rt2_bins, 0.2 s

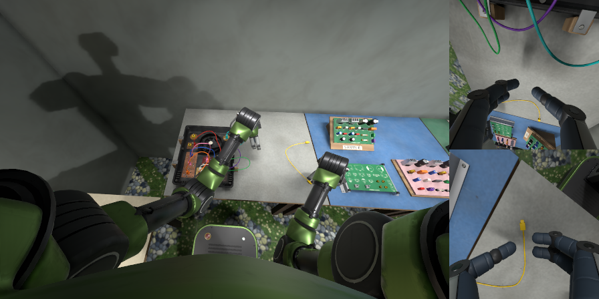R 416 -419 76, 0 -1 -100, -63 78 0, 22, tips 0 -20 129, 12 20 130, -12 19 130. L 560 -129 130, -12 -32 -94, 99 5 -14, 28, tips 0 21 146, 12 -16 146, -12 -31 146. Base. Camera 102 2 802, 52 3 -85, 6 -100 0

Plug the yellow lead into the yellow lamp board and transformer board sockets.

0 128 128 119 128 128 128 209 128 128 128 128 128 128 128 128 128 128 128 128 128 128 128 198 128 128 128 128 128 128 128 128 128 128 128 128
